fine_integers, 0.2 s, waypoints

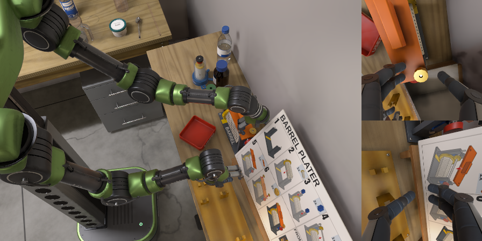R 647 -175 122, 63 12 -77, 75 14 64, 23, tips 0 -21 145, 12 20 146, -12 19 147. L 749 -8 165, 0 0 -100, 99 -15 0, 59, tips 0 39 145, 12 -37 146, -12 -38 146. Base. Camera 492 -590 1356, -2 49 -87, 99 -9 -7
64655,-17514,12181,16634,20022,7359,2305,0,-2078,14529,1151,1957,14649,-1152,1917,14659,74857,-794,16469,-23816,-20441,-59,5925,0,3866,14527,1152,-3730,14624,-1152,-3807,14620,0,0,0

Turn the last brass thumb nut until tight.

64657,-17505,12175,16629,20024,7349,2334,0,-2142,14577,1151,2013,14699,-1151,1923,14654,74765,-853,18374,-23879,-20498,-104,6035,0,3947,14514,1152,-3736,14608,-1151,-3886,14602,-4,-6,1
